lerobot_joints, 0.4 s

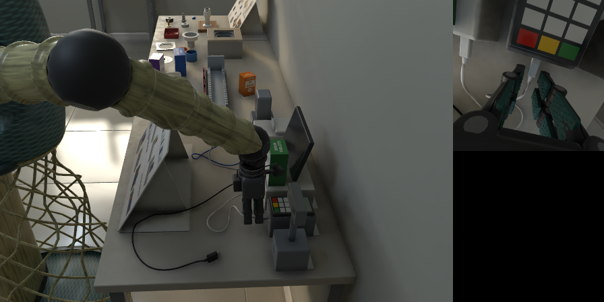R joints 117 40 33 104 102 47 -130, 736 -289 55, 6 1 -100, 0 -100 -1, 24. Torso joints 732. Base. Camera 612 -1123 853, 5 82 -58, 100 -5 1
{"j1.pos": 117.4, "j2.pos": 40.2, "j3.pos": 33.1, "j4.pos": 104.5, "j5.pos": 101.8, "j6.pos": 47.0, "j7.pos": -130.0, "grip.pos": 21, "t1.pos": 731.5, "forward.pos": 0.0, "left.pos": 0.0, "turn_left.pos": 0.0}

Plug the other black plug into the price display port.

{"j1.pos": 122.3, "j2.pos": 42.1, "j3.pos": 33.6, "j4.pos": 107.4, "j5.pos": 103.3, "j6.pos": 50.3, "j7.pos": -130.2, "grip.pos": 21, "t1.pos": 731.6, "forward.pos": -0.2, "left.pos": 0.0, "turn_left.pos": 0.0}
